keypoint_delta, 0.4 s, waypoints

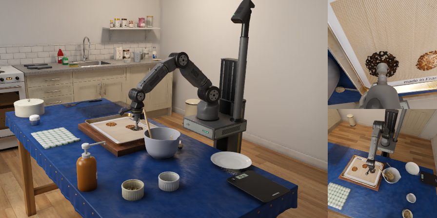R -142 614 1689, 0 100 0, -61 0 79, 0. Base. Camera 1538, 1 28 96, 100 -2 0

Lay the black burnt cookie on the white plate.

R630444510500500501500500501
